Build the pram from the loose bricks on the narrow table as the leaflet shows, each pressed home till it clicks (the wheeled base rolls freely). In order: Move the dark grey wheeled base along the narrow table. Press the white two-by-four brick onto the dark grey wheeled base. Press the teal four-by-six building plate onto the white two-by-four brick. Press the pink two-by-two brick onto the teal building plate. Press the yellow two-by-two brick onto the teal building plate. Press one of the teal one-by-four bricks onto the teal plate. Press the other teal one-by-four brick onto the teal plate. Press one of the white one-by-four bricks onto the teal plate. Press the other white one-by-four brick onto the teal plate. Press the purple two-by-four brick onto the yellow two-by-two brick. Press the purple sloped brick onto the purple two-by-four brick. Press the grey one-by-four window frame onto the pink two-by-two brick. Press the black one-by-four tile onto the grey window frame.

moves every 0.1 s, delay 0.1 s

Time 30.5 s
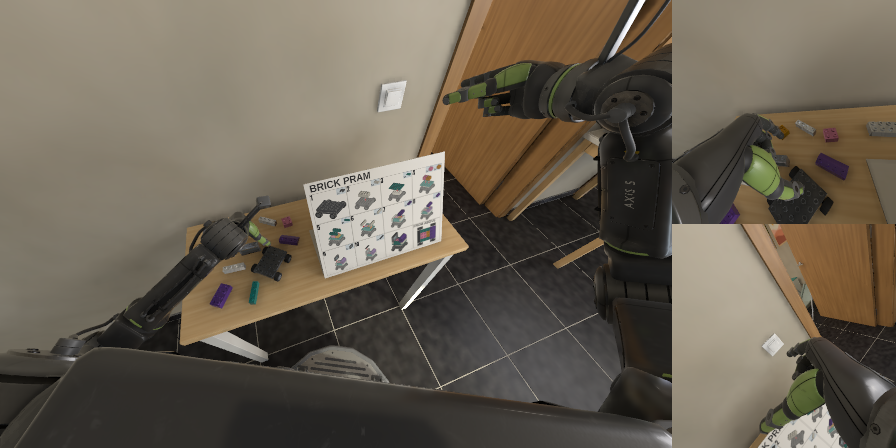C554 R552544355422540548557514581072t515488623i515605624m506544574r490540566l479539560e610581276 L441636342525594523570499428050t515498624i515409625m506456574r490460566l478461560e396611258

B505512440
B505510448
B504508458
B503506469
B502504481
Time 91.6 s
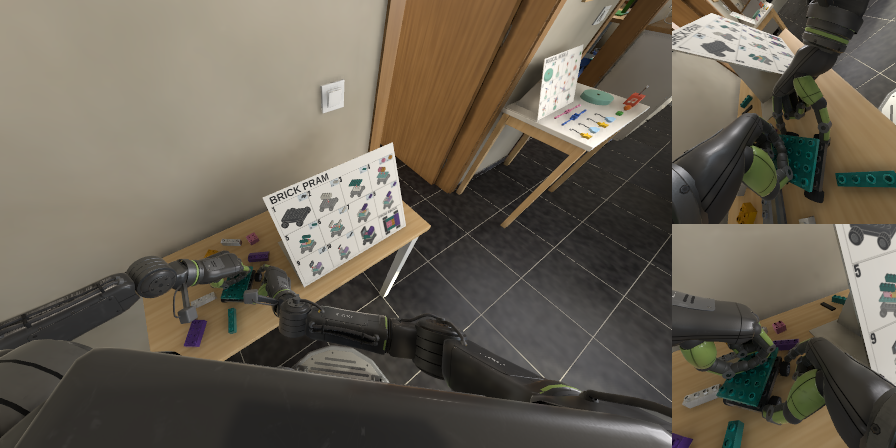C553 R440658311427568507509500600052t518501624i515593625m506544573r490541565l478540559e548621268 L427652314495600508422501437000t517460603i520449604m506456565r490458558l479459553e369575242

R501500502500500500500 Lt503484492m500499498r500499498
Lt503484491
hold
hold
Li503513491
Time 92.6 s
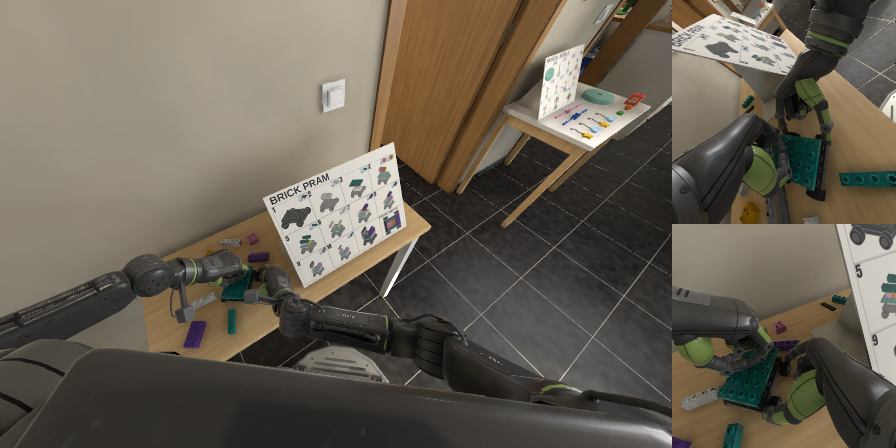C554 R441657311427568506509500600053t517501624i515593625m506544573r490541565l478540559e549620266 L428648314495599509422501437000t517459605i519449606m506455566r490459558l479460553e369572239

L501484499t500512502m500500503
L501485499t500507501m500500502l500500503
L501490500m500500504
Lr500500501
hold
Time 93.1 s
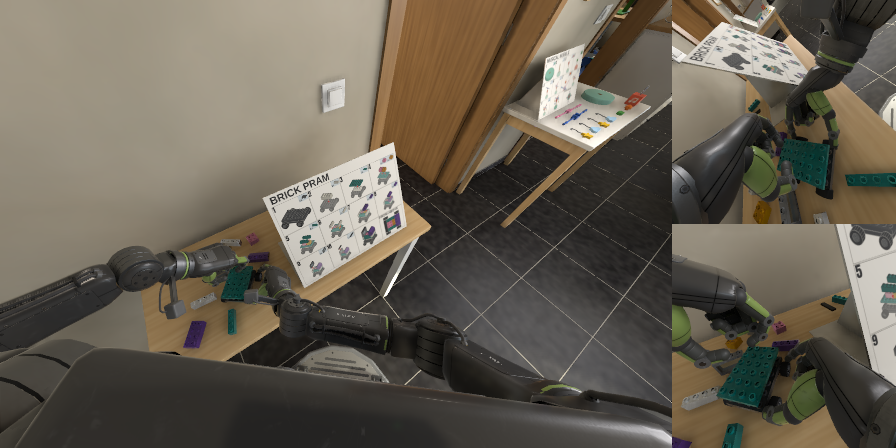C553 R441657311427568506509500600053t517501624i515593625m506544573r490541565l478540559e549620266 L427642314495599509422501437013t517472606i517433608m506457573r490460565l479461559e368569239

hold
Li500500501
Lt501505507i499494509
Lt501516516i497480517
Lt499530516i498468514
Lt499532509i500473506
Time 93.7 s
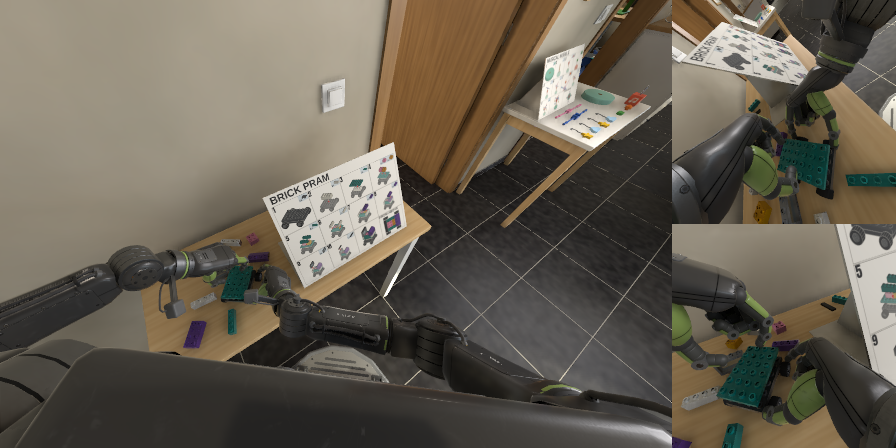C553 R441657311427568506509500600053t517501624i515593625m506544573r490541565l478540559e549620266 L427642314495599509422501437040t518489622i514412624m506457574r490460566l479461560e368569239

Lt499523501i501486500
Lt498511499i500493499
Li500496499
hold
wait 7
L501498513501500501500
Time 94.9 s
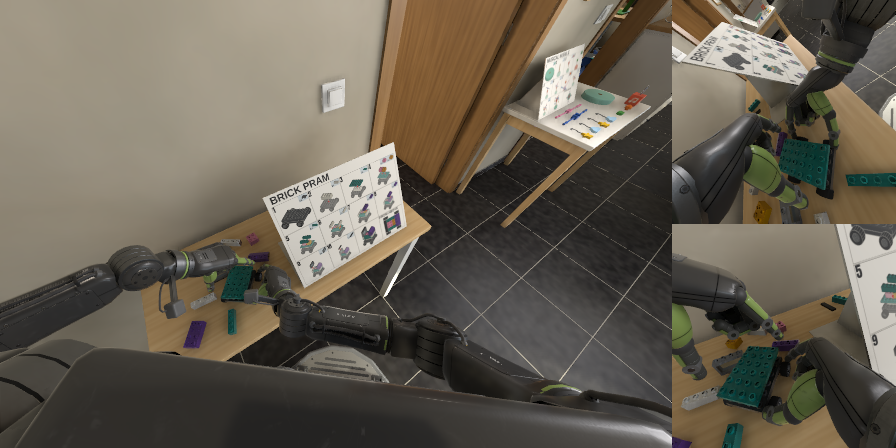C553 R441657311427568506509500600053t517501624i515593625m506544573r490541565l478540559e549620266 L427642314495599509422501437072t515512623i515394624m506457574r490460566l479461560e368569239

L501497526503500503500t500490501i500510502
L500497533504500504500t500484502i500518502e503509524
L500498535504499504500t500485501e509530513
L501500537504499504500t500488500i500511500e514539513
L501503540505500504500t500490500i500511500e517538519
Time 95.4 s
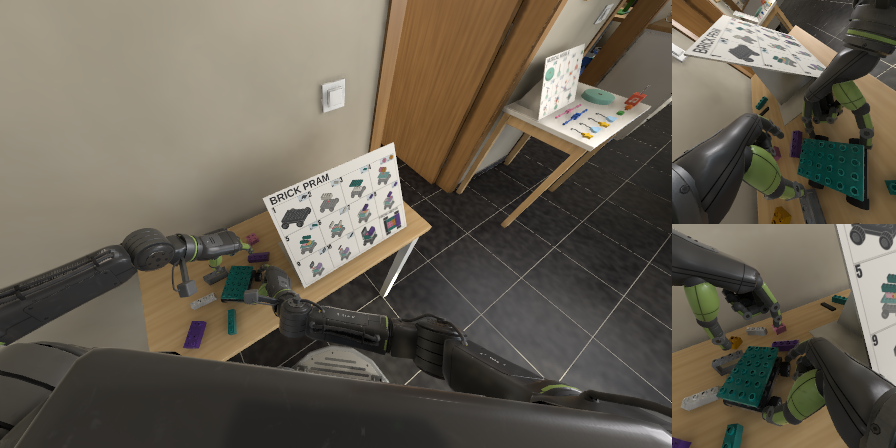C554 R441658311427568506509500600053t517501624i515593625m506544573r490541565l478540559e549620266 L427641329489598514423500436047t515496625i515412626m506457574r490460566l479461560e372579249

L501507543506500504500t500499500i500501500
L501511544506500505500t500493500i500506500m500500499r500499499l500500499
L501512540505500505500t500497500m500500501r499500500l501500500
L501510531504500503500t500498500i500504500l501500500
L501506520503500502500t500497500i500502500r500500501l500500501
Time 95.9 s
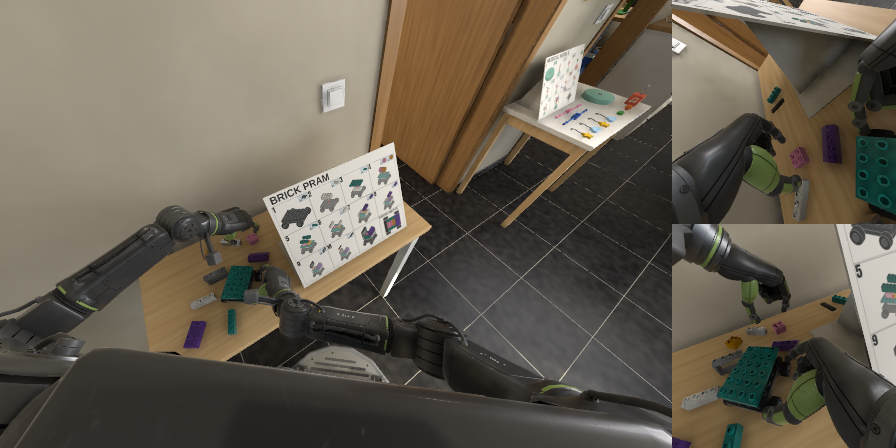C554 R441658311427568506509500600053t517501624i515593625m506544573r490541565l478540559e549620266 L427647351482596521423499437034t515487625i515421626m506457574r490460566l479461559e382594262

hold
Lt500501500
L500498499t500495499i500507499m500500499r500500499l500500499
Lt500498500i499500500r500500499l501500500
hold
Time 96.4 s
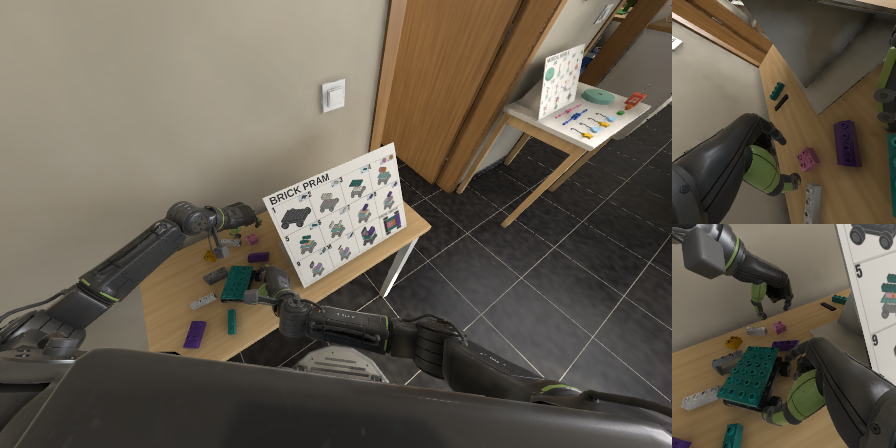C554 R441658311427568506509500600053t517501624i515593625m506544573r490541565l478540559e549620266 L427648355480595523423499437028t515484624i515426625m506457574r490460566l479461560e384595263

L501504499t500501500i500497500
L500514498501500500500m500500501
L499520498
L500520499
L501516499
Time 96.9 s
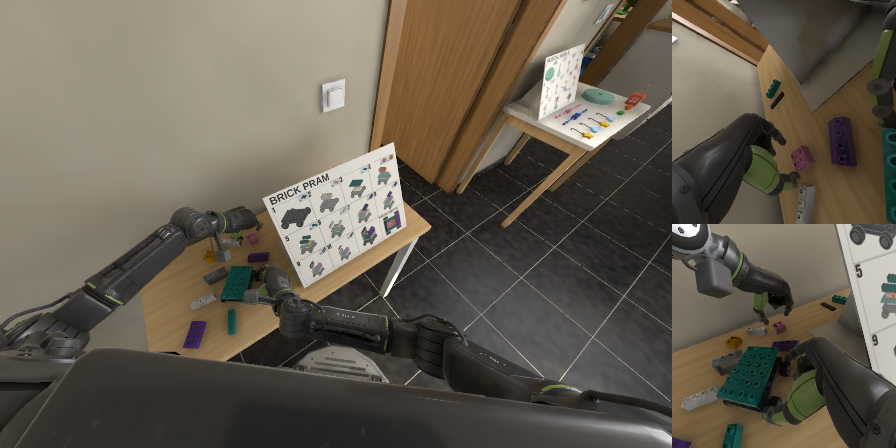C554 R441658311427568506509500600053t517501624i515593625m506544573r490541565l478540559e549620266 L426655355480595524423500437030t515484624i515423625m506457575r490460566l479461560e385598262

L501510499
L500504499
hold
L501499499
Lt500495500i500504500
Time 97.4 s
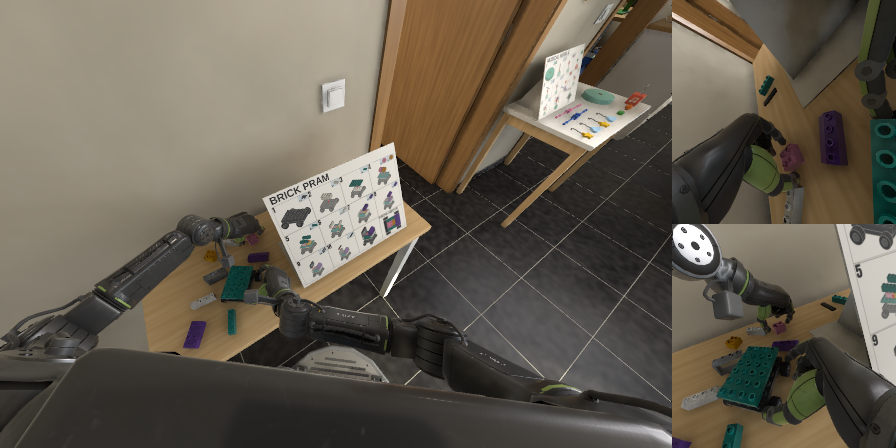C554 R441658311427568506509500600053t517501624i515593625m506544573r490541565l478540559e549620266 L426659355480595524423500437030t515484624i515423625m506457575r490460566l479461560e386599262

Li500505500
Lt500495500i500505500
Lt500496500i500505500
Lt500496500i500505500
Lt500496500i500505500
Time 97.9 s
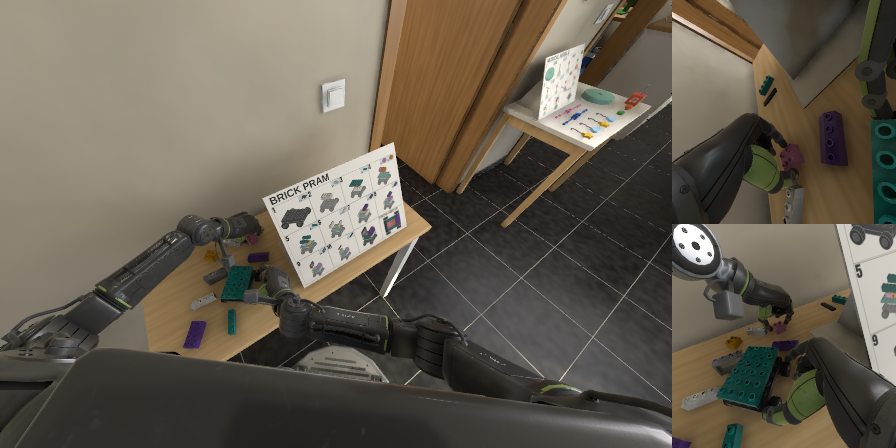C554 R441658311427568506509500600053t517501624i515593625m506544573r490541565l478540559e549620266 L426659355480595524423500437020t515478624i515430625m507457575r490460566l479461560e386599262

Lt500496500i500505500
Lt500496500i500505500
Lt500495499i500505499m500500499l500500499
Lt501489497i502511497m500500497r500500497l500500498
Lt501483495i502516495l500500497
Li502516495m500500497r500500497
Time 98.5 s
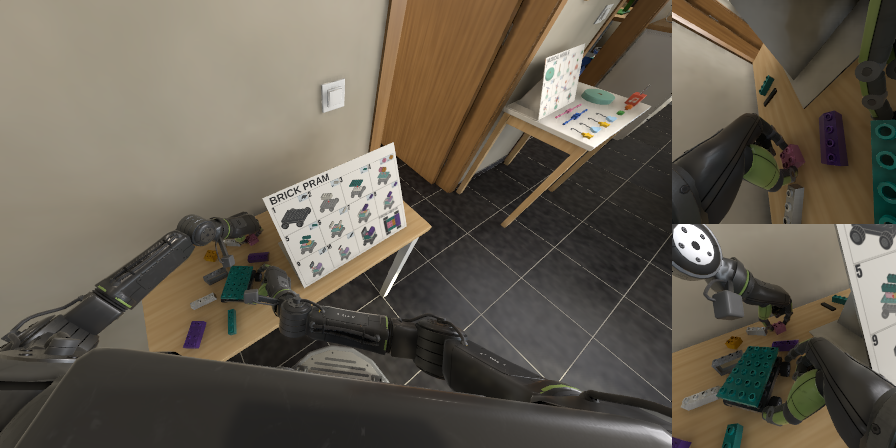C554 R441658311427568506509500600053t517501624i515593625m506544573r490541565l478540559e549620266 L426659355480595524423500437015t515475624i515434625m507457572r490460564l479461558e386599262

Lt501482496i502517495m500500497r500500497l501500497
Lm500500497r500500497
Lm500500497r500500497l501499498
Lm500500497r500500497l500500498
L500493499
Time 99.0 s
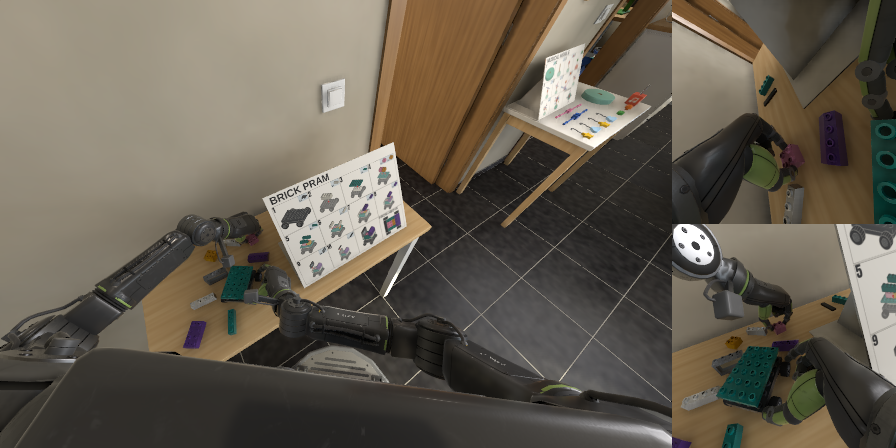C554 R441658311427568506509500600053t517501624i515593625m506544573r490541565l478540559e549620266 L426659355480595524423500437015t515475624i515434625m507456568r491460559l479460554e386599262

L501486498500500499500m500500497r500499498l500500498
L503478495500502497500
L505474491501505494500m500500497r499499499l500499499
L505476484500509492500
L504482478499513490500m500499498r499499499l500499499
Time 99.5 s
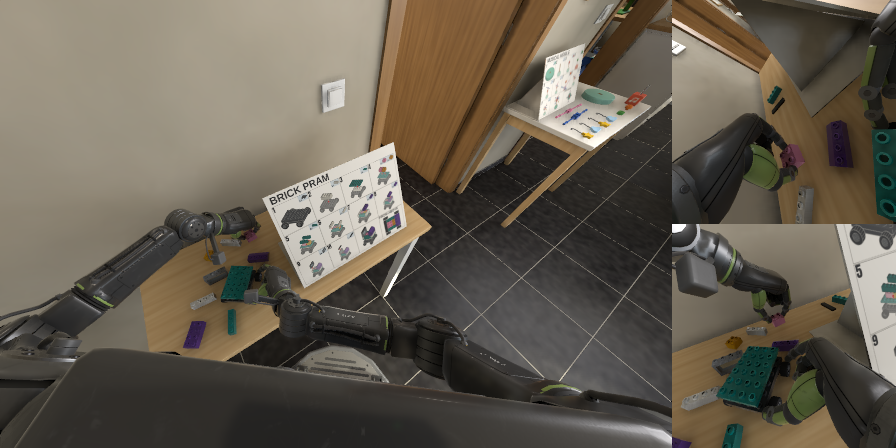C554 R441658311427568506509500600053t517501624i515593625m506544573r490541565l478540559e549620266 L428649351490596526418507443015t515475624i515434625m507456564r490459557l479460552e380592260

L498483472500516492500e482475485
L491483468500517496500e482473481
L488483465501517498500m500499500r500498499l500499499
L486483465503516500500
L489485463503515502500e489475474
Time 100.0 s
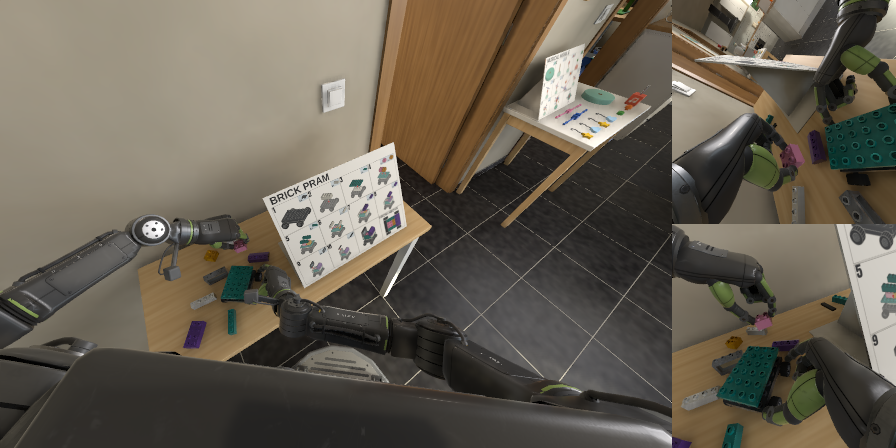C554 R441658311427568506509500600053t517501624i515593625m506544573r490541565l478540559e549620266 L424640335505596529406514470016t515475624i515434625m507455563r490457556l478459551e371576250

L494487459503515503500e496491468
L501493456502516505500
L509500454501516508500
L514506460501513508500
L514511470501509507500
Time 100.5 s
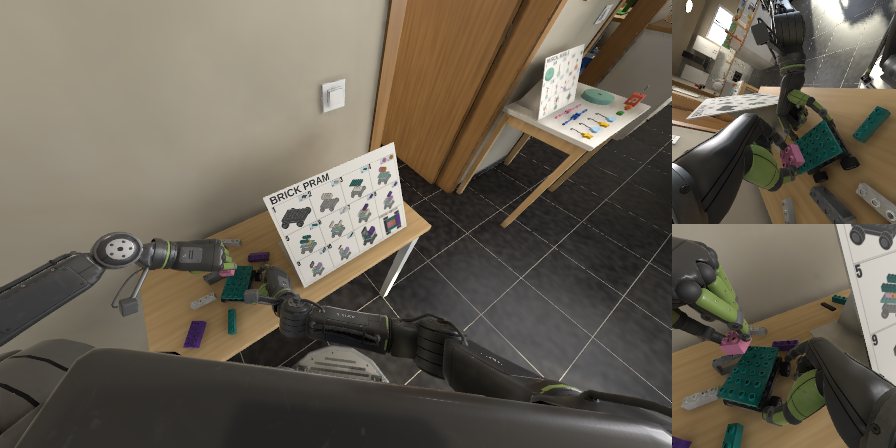C553 R441657311427568506509500600053t517501624i515593625m506544573r490541565l478540559e549620266 L426638313504595531400505498016t515475624i515434625m507455563r490457556l478458551e370573235

L510510482500505504500
L505505492499503502500
hold
hold
hold
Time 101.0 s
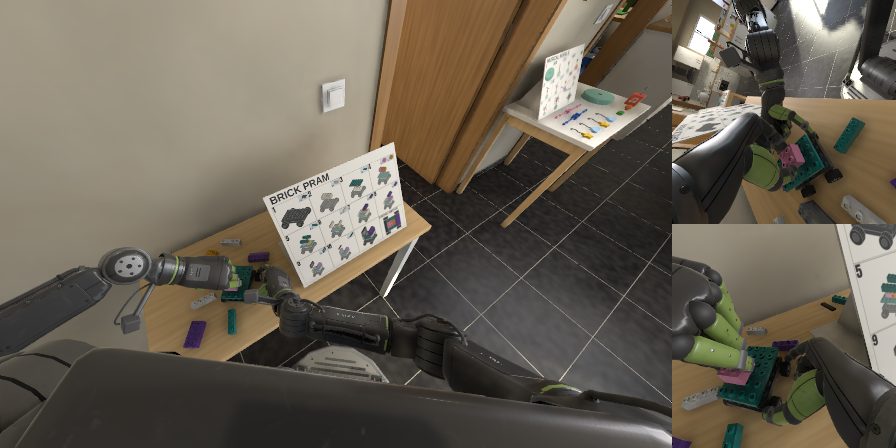C553 R441657311427568506509500600053t517501624i515593625m506544573r490541565l478540559e549620266 L428641308501595531400500503016t515475624i515434625m507455563r490457556l478458551e370572234

hold
L503503501500501500500
L505507502e498496511
L504508502500501501500e498497509
L502507501e500501505
L501505499e501502501
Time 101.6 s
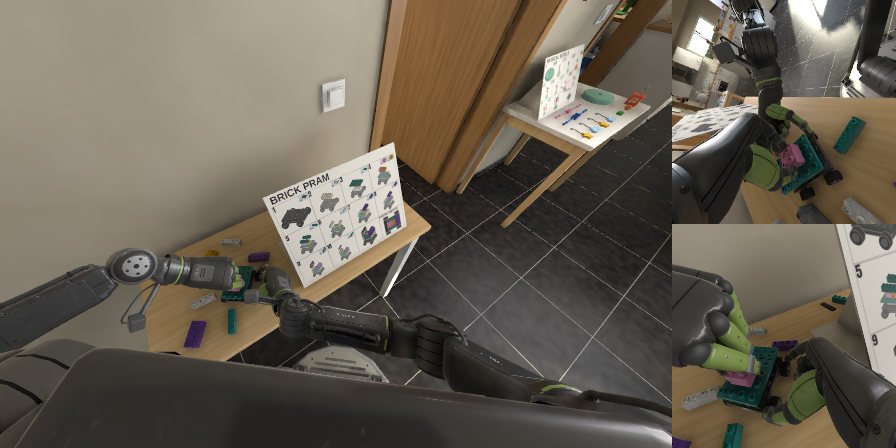C553 R441658311427568506509500600053t517501624i515593625m506544573r490541565l478540559e549620266 L429644309501595531400500505016t515475624i515434625m507455563r490457556l478458551e369572238

L501503499
hold
hold
hold
L498501498t502479494i504520494
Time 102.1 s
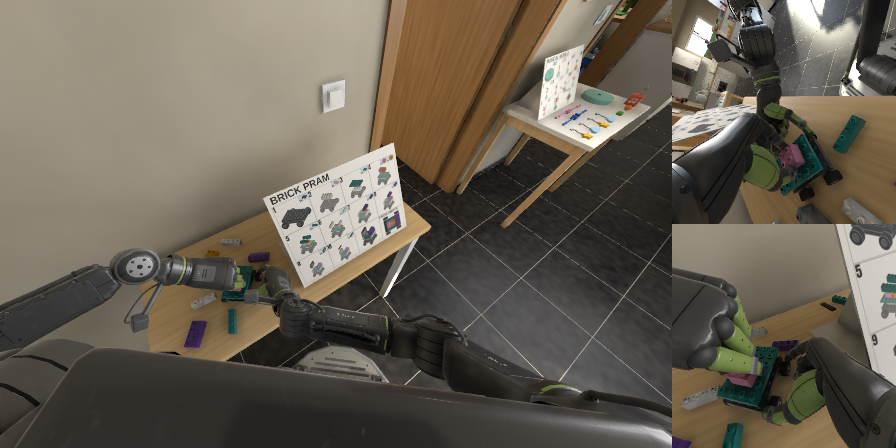C553 R441658311427568506509500600053t517501624i515594625m506544573r490541565l478540559e549621266 L429644309501595531400499505016t515475624i515434625m507455563r490457556l478458551e369572239

L496499498t503470489i505528488
L495500498t503470489i505530488
L496500499500500500500t503470489i502532487
L496500500t505471489
R501500500 L498500501
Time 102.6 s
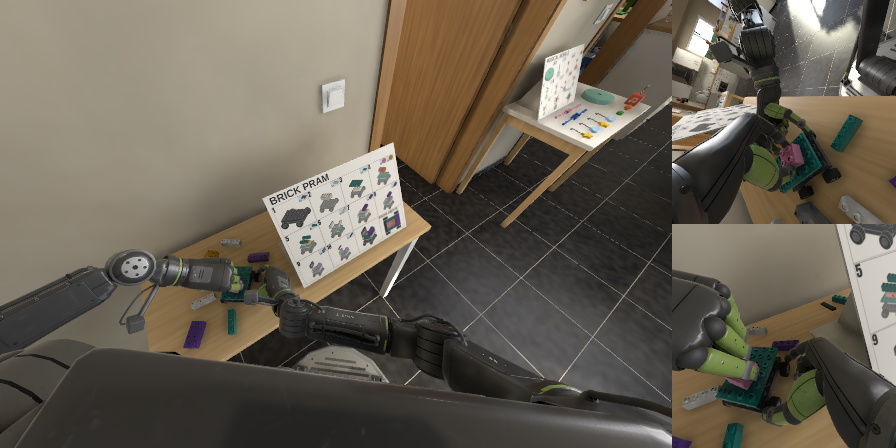C553 R440658311427568506509500600054t517500624i515593625m506544573r490541565l478540559e548621266 L427644308502595531400500505014t513472624i518432626m507455563r490457556l478458551e369572236

L502500501
L505500500
L507500499
L508500498
Lt506468488i503530487
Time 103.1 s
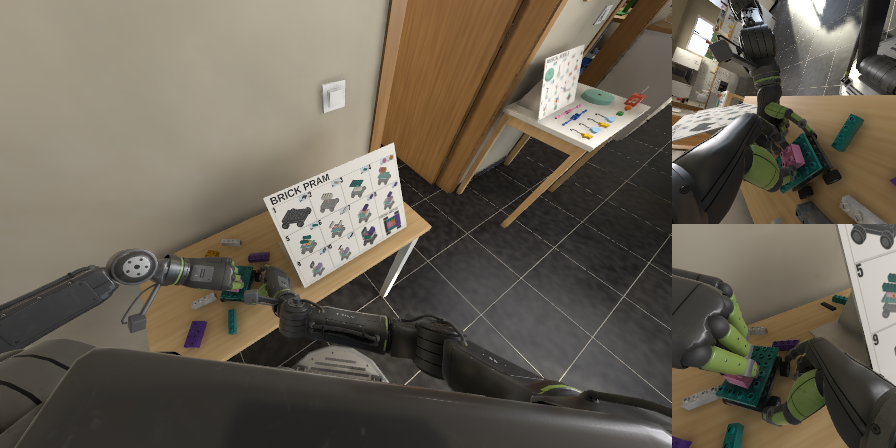C553 R441658311427568506509500600054t517500624i515593625m506544573r490541565l478540559e549621266 L429644309501595532400499505015t514475624i518435626m507455563r490457556l478458551e369572238

L504500497
L500501497
L497501498i505528488
L496500499
L496500499
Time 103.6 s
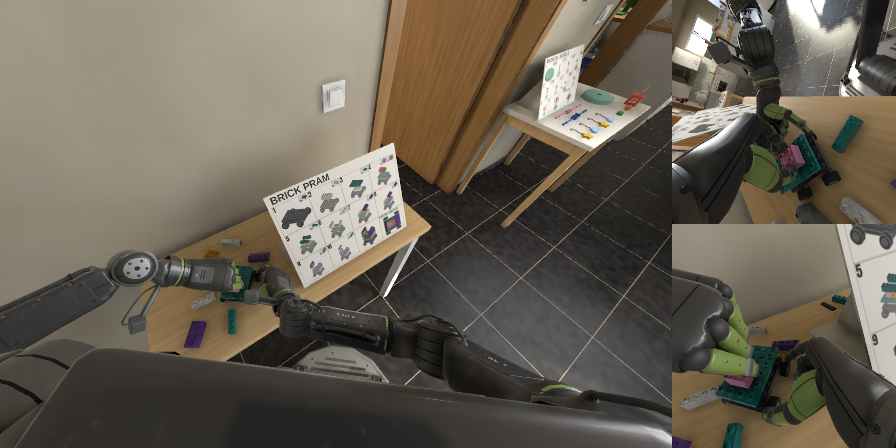C553 R441658311427568506509500600054t517500624i515593625m506544573r490541565l478540559e549621266 L428644308501595531400500505015t516475624i517435626m507455563r490457556l478458551e370572236

hold
L500500499t503469489i502531487
L502500500
L504500500
L504502499
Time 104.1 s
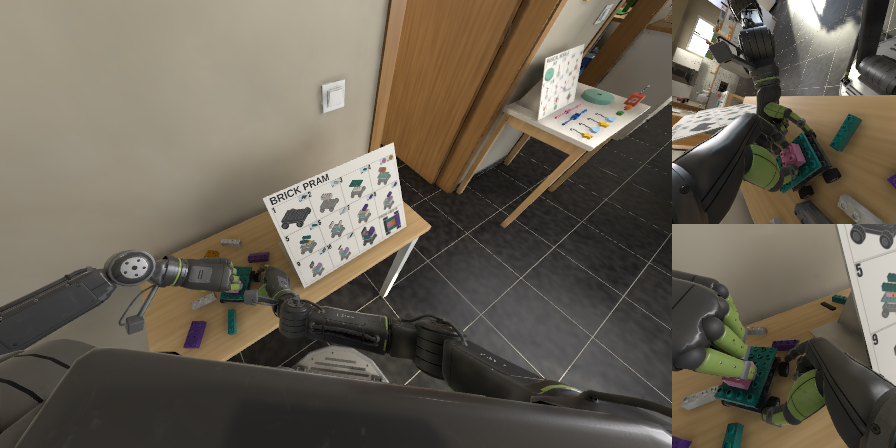C553 R441658311427568506509500600054t517499624i515593625m506544573r490541565l478540559e549621266 L428644308501595531400500504015t517474624i519434626m507455563r490457556l478458551e370572236

L503504499
L502508498
L502510497e500501502
L502510497t504468488i502529487
L501511496t502467488i502529487
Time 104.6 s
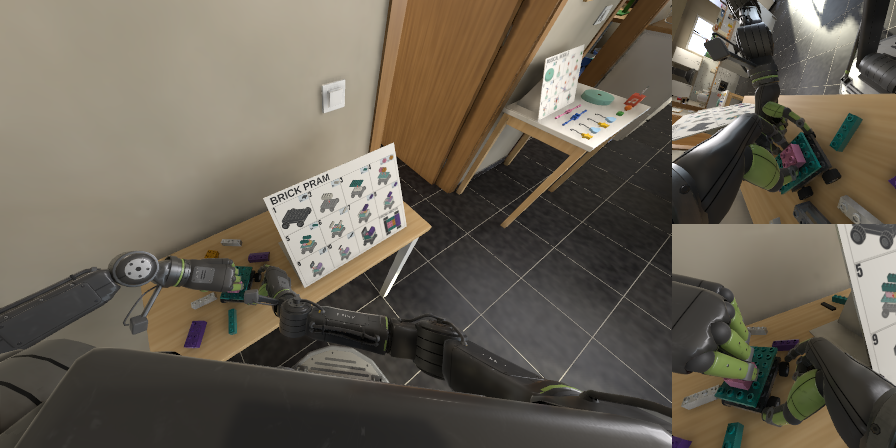C553 R441658311427568506509500600054t517499624i515593625m506544573r490541565l478540559e549621266 L428645309501595532400500504016t517476625i518436625m507455563r490457556l478458551e369572238

hold
hold
hold
L501501498t503470490i504524491
L501495498t502478494i503517494
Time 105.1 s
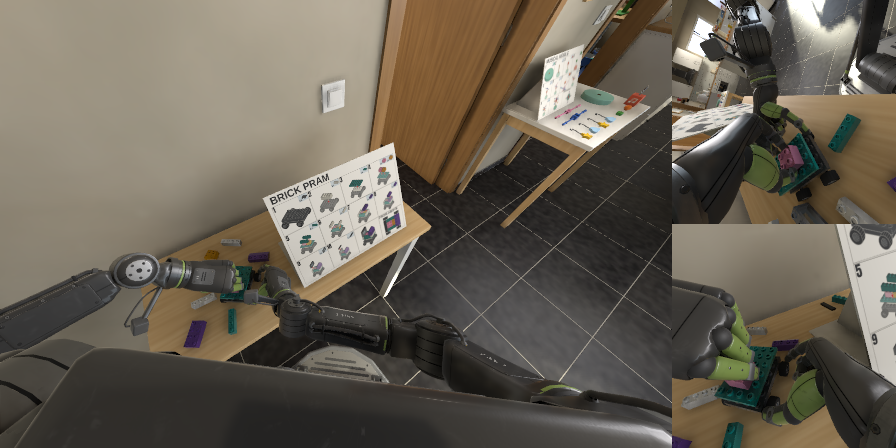C553 R441658311427568507509500600054t517500624i515593625m506544573r490541565l478540559e548621266 L428646308501595532400500504016t514476624i515437625m507455563r490457556l478458551e369572237

L501495499t501492499i501506499
Lt500502500i500500499
Lt499504500i500498500
Lt499505499i500497499
Lt500506499i500492500m500501505r500502503l500501504
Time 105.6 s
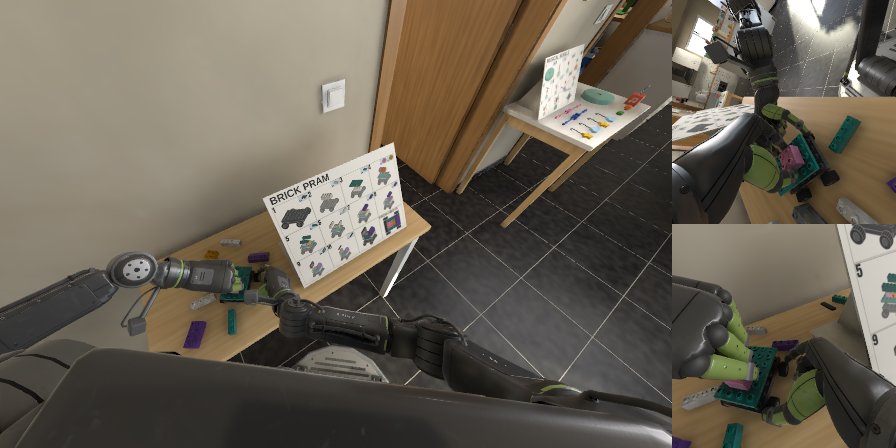C553 R441658311427568506509500600054t517499624i515593625m506544573r490541565l478540559e549621266 L428645307501595531400500505021t514479625i515433625m507455563r490457556l478458551e369572236

Lt501503500m500502507l500501503
Lt501500501m500502507r500502507l501502505
L501498500m499500506r500500504l500500503
L501491500t500498500m499500504r500500503l500500503
L499484501m500500503r500500502l500500503
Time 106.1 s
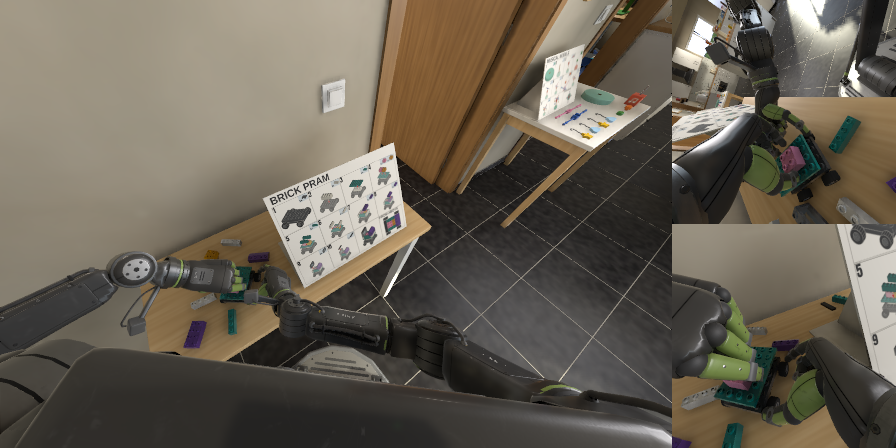C553 R441658311427568506509500600054t517499624i515593625m506544573r490541565l478540559e549621266 L428644307501595531400500505026t515482625i515426625m506457572r490459562l478460556e369571236

L492483507502501500500r500500502l501500502
L484488516504501500500t500503500i500497501r500500502
L475499525505502500500r500500502l501500501
L468509531507503500500
L465513534508503499500i500499500r500501501l500501501
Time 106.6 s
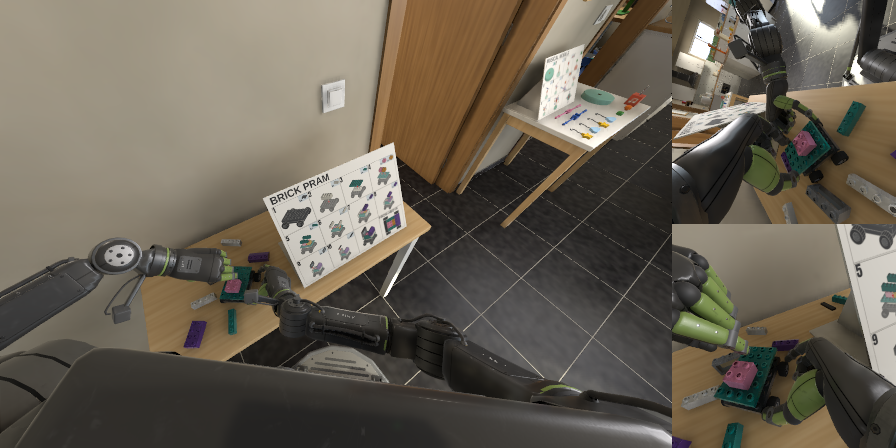C553 R441658311427568506509500600054t517500624i515593625m506544573r490541565l478540559e549621266 L419639316503593537400500507029t515484624i515423626m507457574r490459565l479460559e370573237

L464514534508503499500e503512518
L465513534508503500500
L466513533508503500500
L472511527506503500500
L479508520505502500500
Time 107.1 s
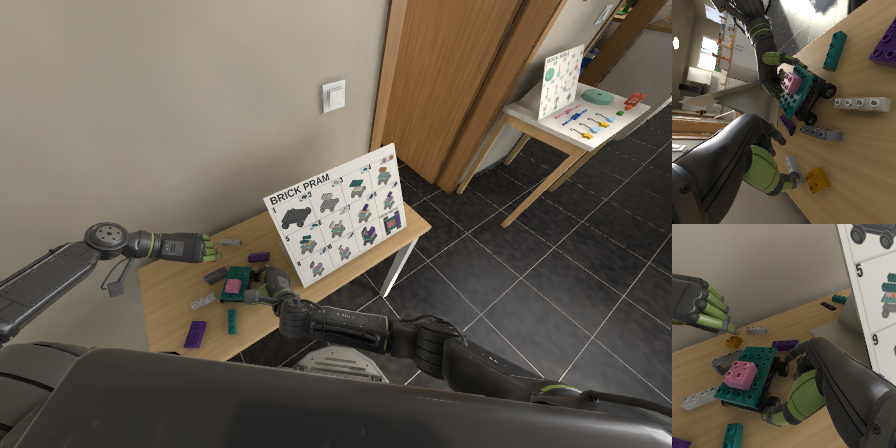C553 R441658311427568506509500600054t517500624i515593625m506544573r490541565l478540559e549621266 L400647334507586550401501513030t515484625i515422626m507457574r490460566l478461560e373583247

L489503511
L497500503
hold
hold
hold
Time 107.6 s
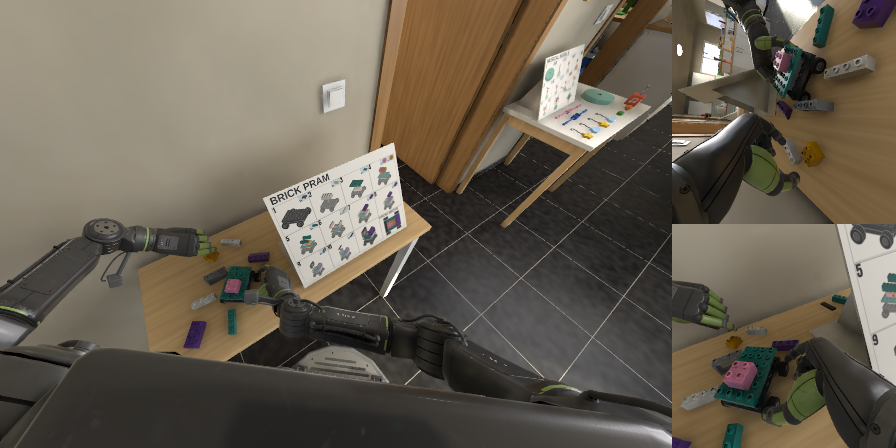C554 R441658311427568506509500600054t517500624i515593625m506544573r490541565l478540559e549621266 L396648339508585552401500514030t515484625i515422626m507457574r490460566l478461560e375585249

hold
hold
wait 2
L500508498
L499518496500499500500
L500521497
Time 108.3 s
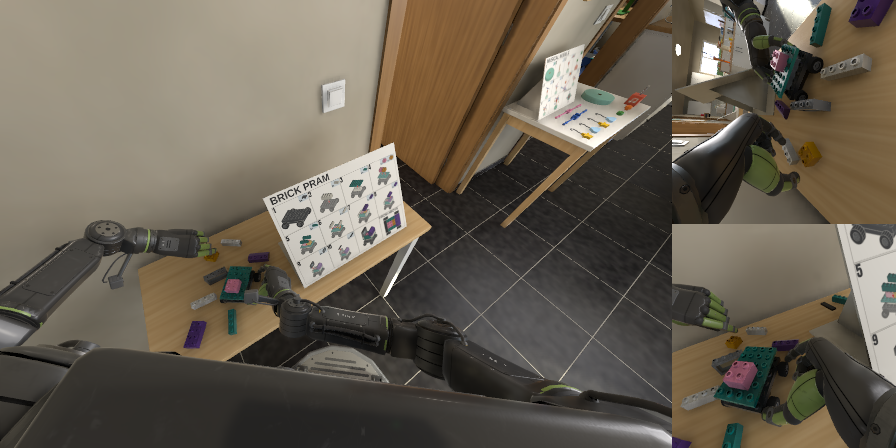C554 R441658311427568506509500600054t517500624i515593625m506544573r490541565l478540559e549621266 L396652338507585552401500514030t515484625i515422626m507457574r490460566l478461560e376587249

L501518499
L501512499
L501506499
L501502499
hold
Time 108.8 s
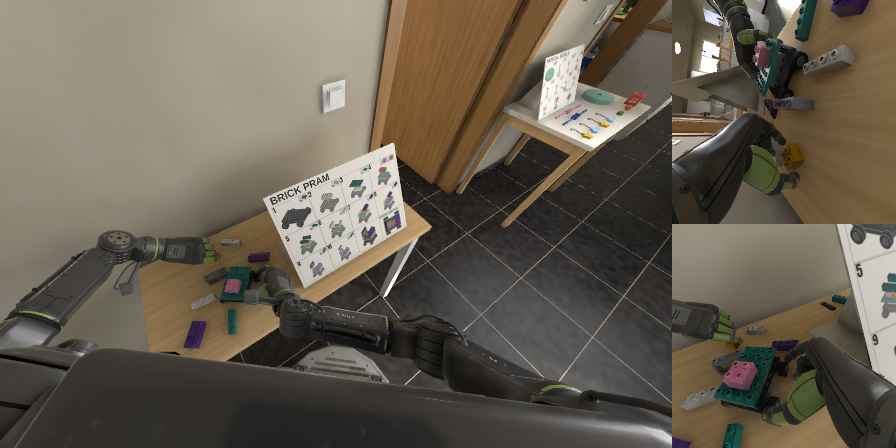C554 R441658311427568506509500600054t517500624i515593625m506544573r490541565l478540559e549621266 L396659338507585552401500513030t515484625i515422626m507457574r490460566l478461560e378591250

hold
Lt500494500i500506500
hold
Li500506500
Lt500495500i500507500
Lt500496500i500506500
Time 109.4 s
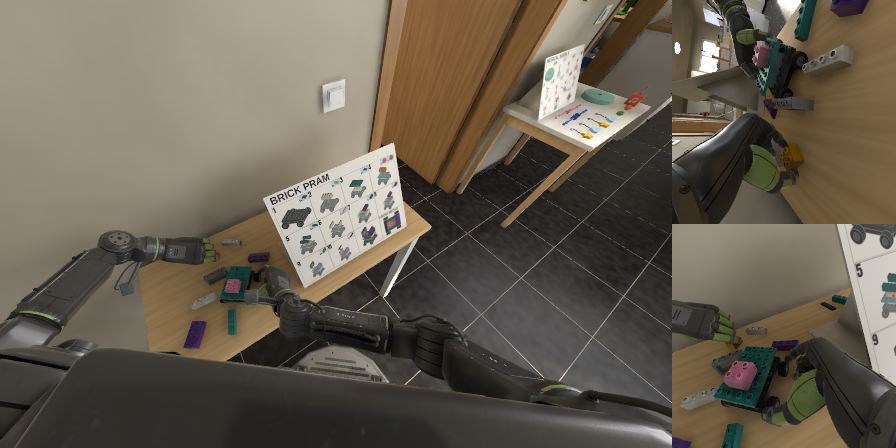C554 R441658311427568506509500600054t517500624i515593625m506544573r490541565l478540559e549621266 L396659338507585552401500513021t515479625i515429626m507457574r490460566l478461560e378591250

Lt500495500i500507500
Lt500499499i500503499
Lt501493498i501509497m500500499r500500499l501500499
Lt501486497i502514496m500500497r500500497l501500497
Lt502481495i503517495
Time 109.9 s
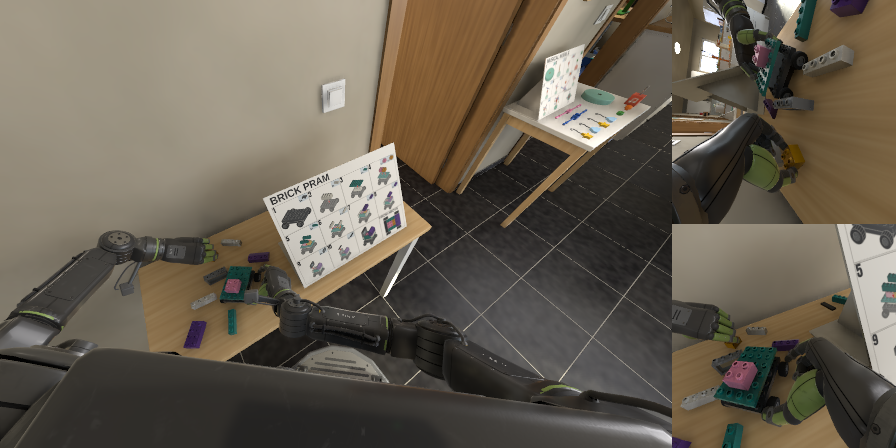C554 R441658311427568506509500600054t517500624i515593625m506544573r490541565l478540559e549621266 L396659338507585552401500513016t515477624i515434625m507457573r490460565l479461559e378591250

Lm500500497r500500497l501500497
Lm500500497r500500497l501499497
Li502517495m500500497
Lm500500497r500500497l500500498
Lm500500497r500499497l500500498
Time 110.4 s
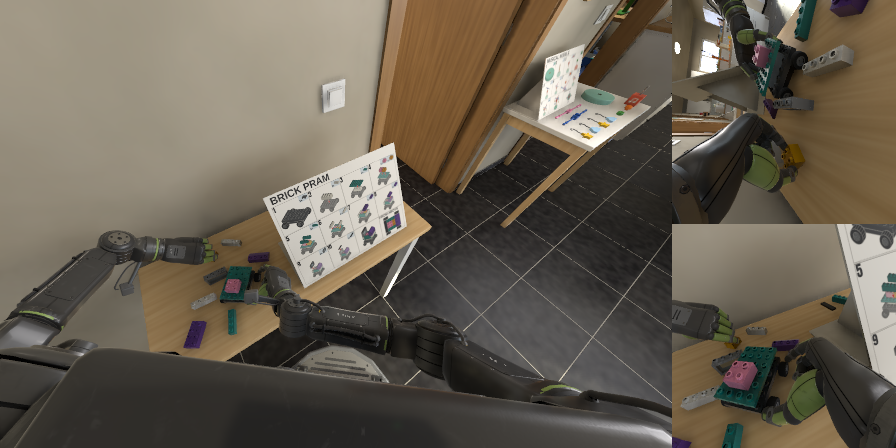C554 R441658311427568506509500600054t517500624i515593625m506544573r490541565l478540559e549621266 L396659338507585552401500513015t515475624i515434625m507457568r490460561l479460554e378591250

L501498500
L501492500t501483496m500500497r500499498l500499498
L502485498
L506478495500499500500e490483491
L513473490m500499499r499499499l500499499
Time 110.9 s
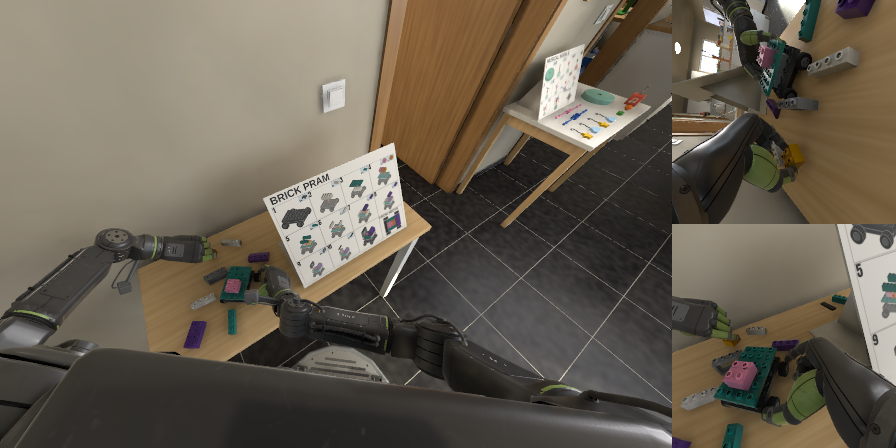C554 R441658311427568506509500600054t517500624i515593625m506544573r490541565l478540559e549621266 L396655337507585552401500513015t515475624i515434625m507457564r490459557l479459552e376587248

L525473483500498500500
L535476476500497500500
L540477473500497500500m500499499r500498499
L540478474500497500500
L540479473500497499500
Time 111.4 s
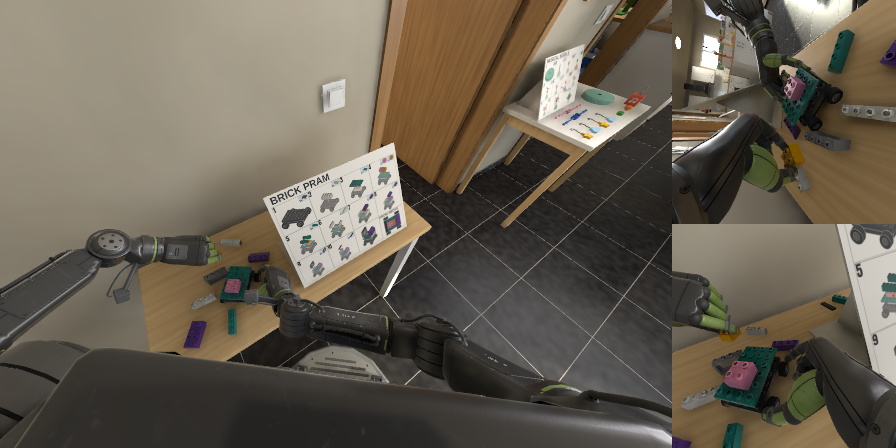C553 R441658311427568506509500600054t517500624i515593625m506544573r490541565l478540559e549621266 L412642327504585553400499508016t515475624i515434625m507455563r490457556l478459551e371575237

L538481474500498499500
L532489479500498499500
L523497486e504507489
L513500493500499500500e504509493
L505500498
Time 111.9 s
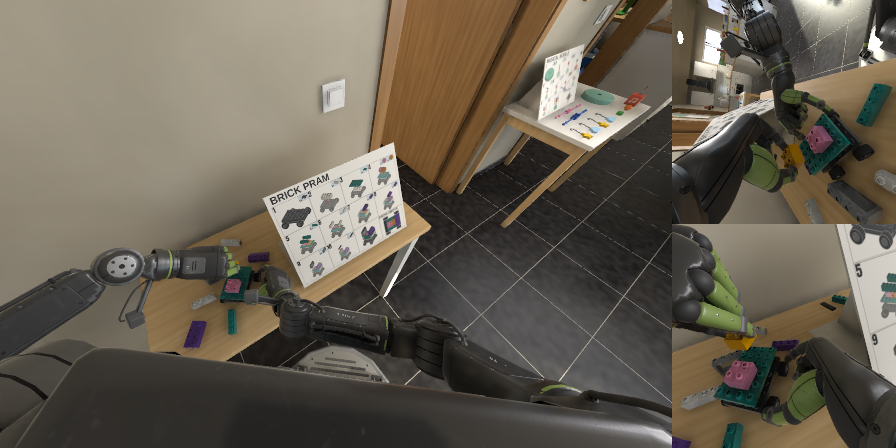C553 R441658311427568506509500600054t517500624i515593625m506544573r490541565l478540559e549621266 L428636316502585553400500504016t515475624i515434625m507455563r490457556l478459551e371576230

hold
hold
hold
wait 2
L501500500
hold
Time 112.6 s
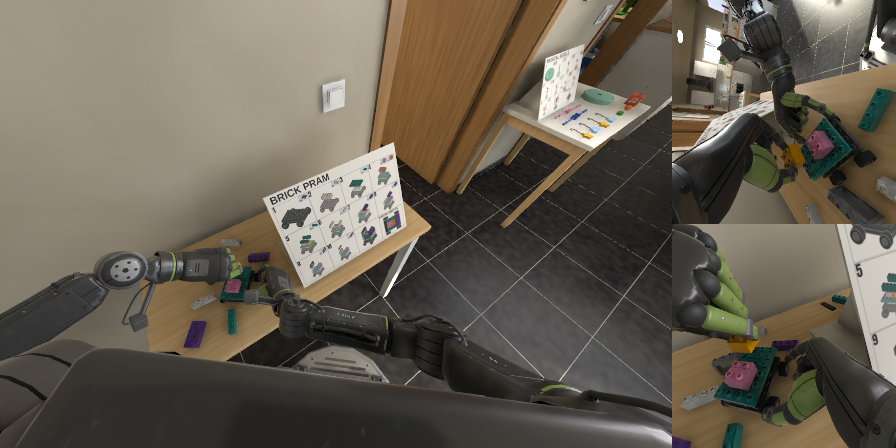C553 R441658311427568506509500600054t517500624i515593625m506544573r490541565l478540559e549621266 L428637316502585553400500504016t515475624i515434625m507455563r490457556l478459551e371576230

hold
hold
L502501501500501500500
L503504502
L502509501
L501514499
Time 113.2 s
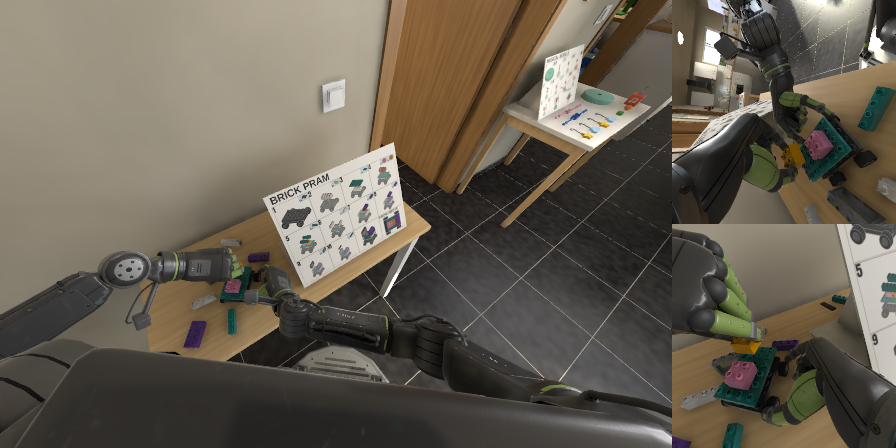C553 R441658311427568506509500600054t517500624i515593625m506544573r490541565l478540559e549621266 L429639317503585553400500505016t515475624i515434625m507455563r490457556l478459551e371576232

L501512497
L501508495
L501506496
L501506498
L501504500
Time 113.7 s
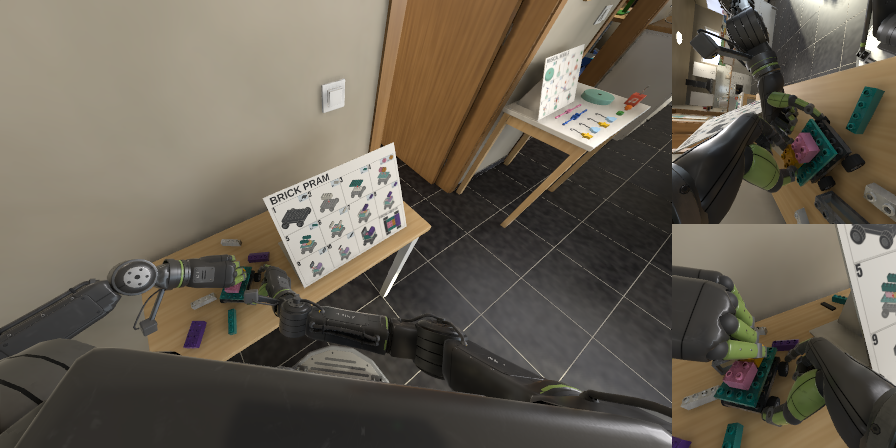C553 R441658311427568506509500600054t517500624i515593625m506544573r490541565l478540559e549621266 L429644315503585553400500505016t514475624i515434625m507455563r490457556l478459551e372578231

L501502500500500500500
hold
hold
R501501500
R501503500
